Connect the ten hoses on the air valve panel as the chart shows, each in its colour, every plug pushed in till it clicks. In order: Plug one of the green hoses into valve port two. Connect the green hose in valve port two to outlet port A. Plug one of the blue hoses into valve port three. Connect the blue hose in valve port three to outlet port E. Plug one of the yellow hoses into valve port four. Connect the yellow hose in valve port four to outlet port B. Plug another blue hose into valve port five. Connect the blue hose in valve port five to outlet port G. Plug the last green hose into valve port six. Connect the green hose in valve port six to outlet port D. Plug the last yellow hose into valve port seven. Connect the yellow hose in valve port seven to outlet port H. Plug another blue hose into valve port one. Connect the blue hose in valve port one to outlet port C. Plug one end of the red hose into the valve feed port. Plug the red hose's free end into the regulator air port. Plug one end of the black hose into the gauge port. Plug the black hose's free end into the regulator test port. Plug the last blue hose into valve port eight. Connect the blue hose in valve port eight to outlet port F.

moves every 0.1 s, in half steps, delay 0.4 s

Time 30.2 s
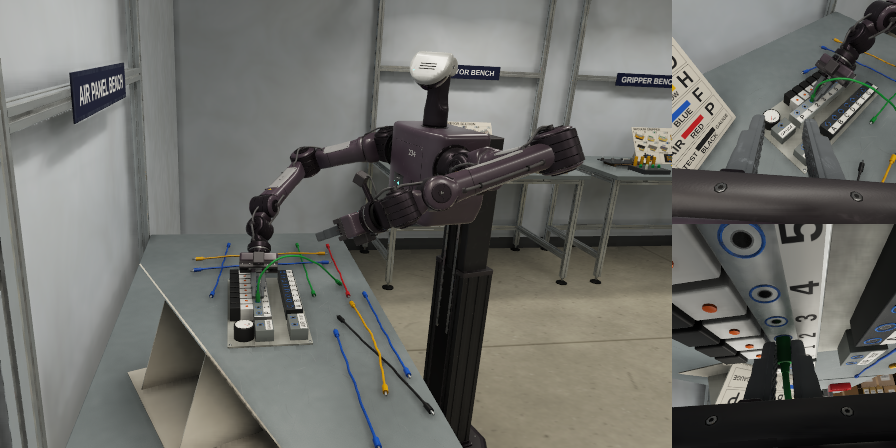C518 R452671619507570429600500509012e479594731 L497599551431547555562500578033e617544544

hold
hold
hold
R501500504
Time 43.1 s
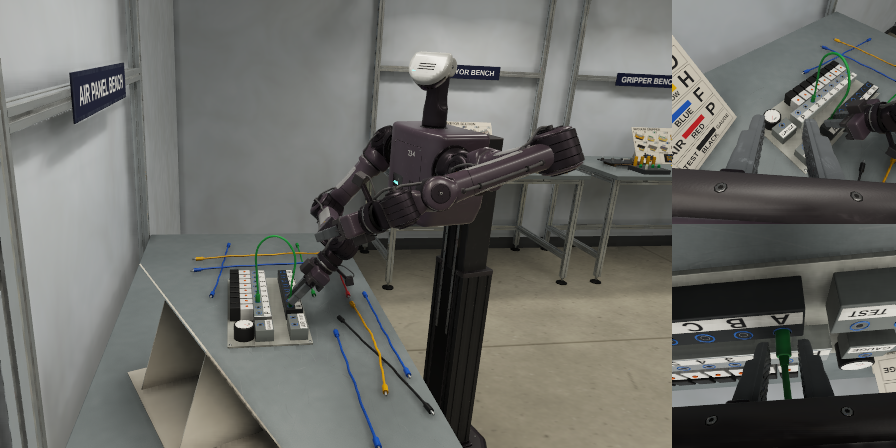C518 R477668614435575488517500402024e501629709 L497599551431547555562499578033e618544544

R494478563525470505500
R477488568536454508500
R465494568540446508500
R458496568543446510500
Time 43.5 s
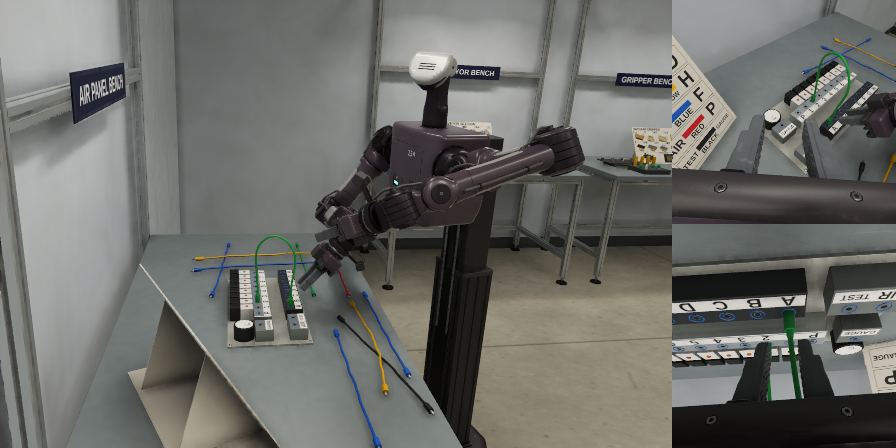C518 R483658620435575488523504403024e505633713 L497599551431547555562499578033e618544544

R454498567543446512500
R451498564543446512500
R446500563543446512500
R444500564542446512497
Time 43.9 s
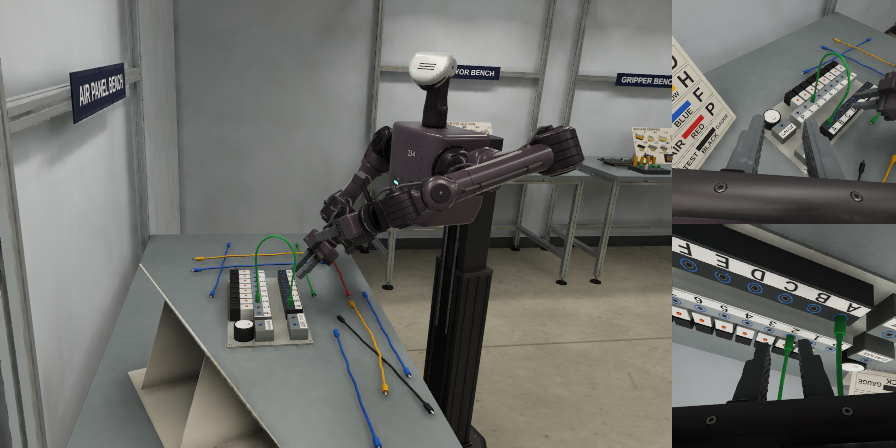C518 R476656635435575485556533424024e510635728 L497599551431547555562499578033e618544544

R442500562542446514500
R439502561542446514500e454440554
R438504562542448514500e441408565
R438504562542448514500
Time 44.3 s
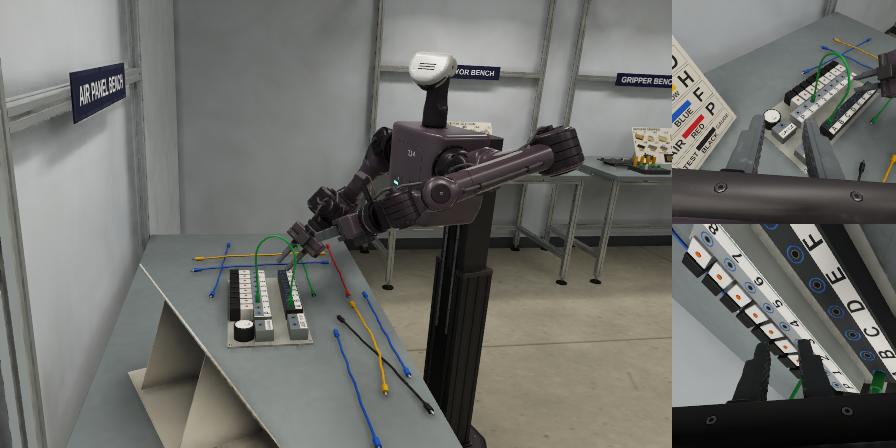C518 R464656648436574482575557468024e514633740 L497599551431547555562499578033e618544544

R437504560542448514500
R435504560543448516500
R434506558543448518500
R434506558543446518500
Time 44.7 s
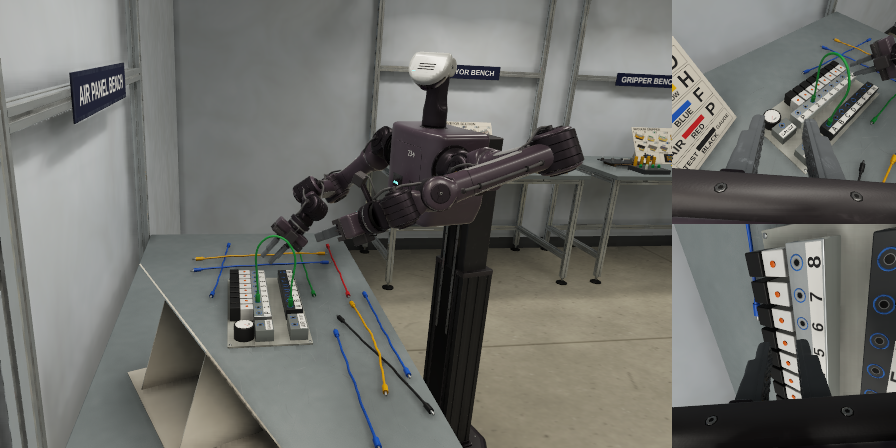C518 R450657662435573480571568521021e503614755 L497599551431547555562499578033e618544544

R434508556543446518500
R435508554544448520500
R435510554544450520500
R435512552544450520500
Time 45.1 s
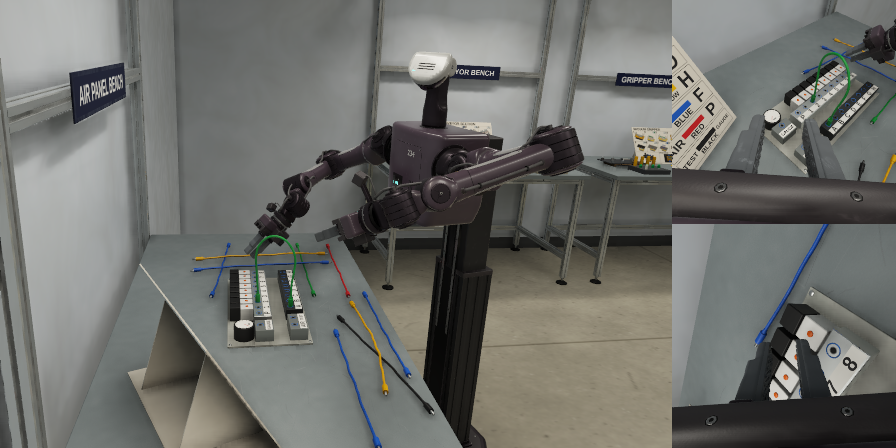C518 R435659674434572478544560567021e502599766 L497599551431547555562500578033e618544544

R436516549546450519500
R440518548546452519500
R446518542541456518500
R454520533535464516500
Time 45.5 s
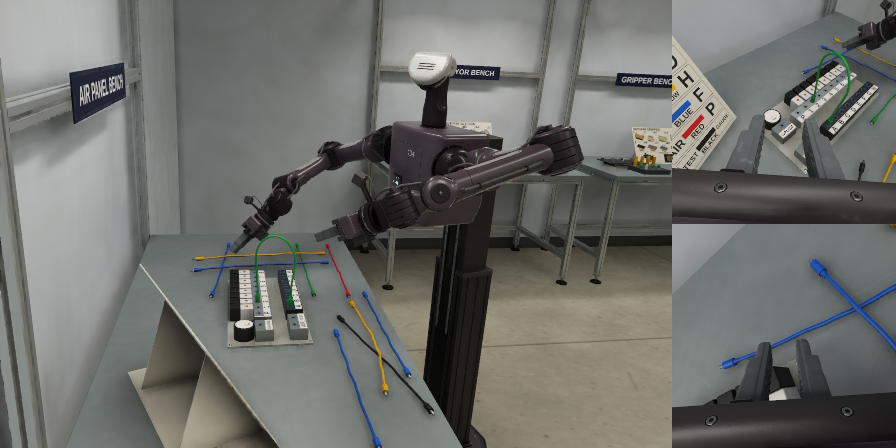C518 R420661686433570476505536593021e503593769 L497599551431547555562499578033e618544544

R465522522522478510500
R474522512
R489514504
R499504503
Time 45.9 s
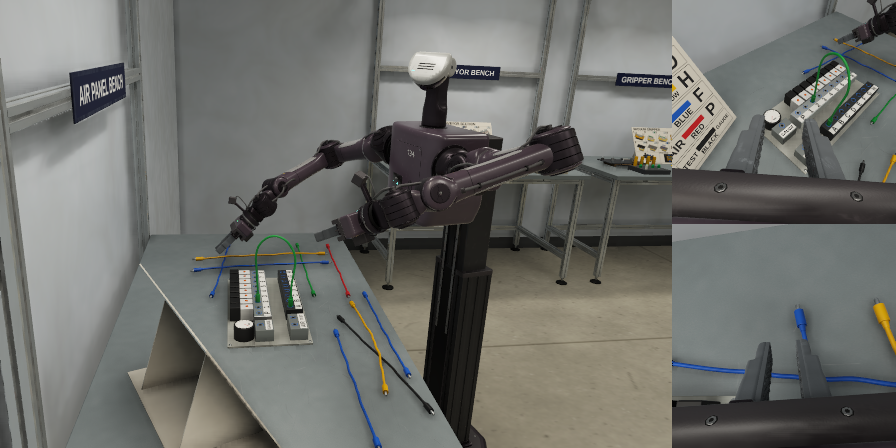C518 R407666695431569476470504595021e502593768 L497599551431547555562500578033e618544544

hold
hold
hold
R493512498
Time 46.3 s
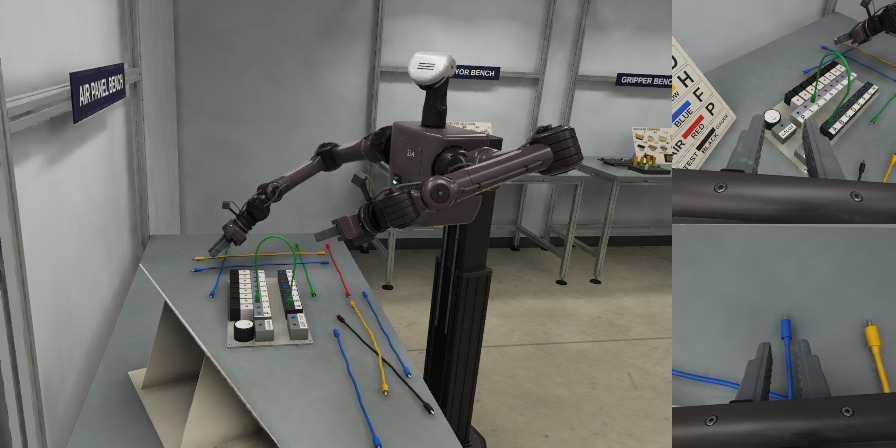C518 R403669696431569476467500594021e501594766 L497599551431547555562499578033e618544544

R484526497
R479532494
R477532493
R477528493499500503500
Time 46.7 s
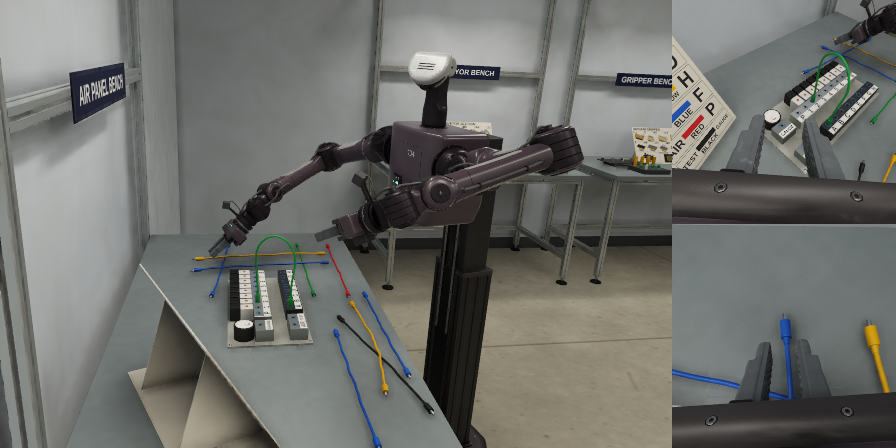C518 R403670696431569476467500594021e500595765 L497599551431547555562500578033e618544544

R479522494
R486518496
R488512495
R491508497
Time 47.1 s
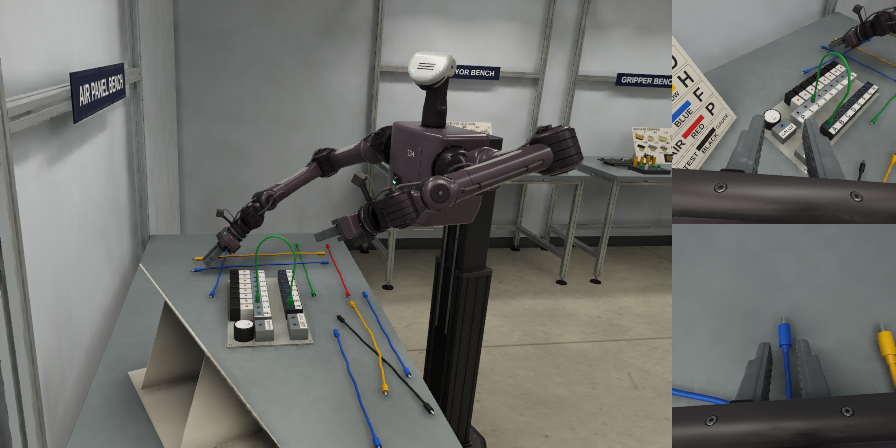C518 R397678694431568476467500594021e497600760 L497599551431547555562499578033e618544544

R493506498
R496504499
R498502501
R500500500
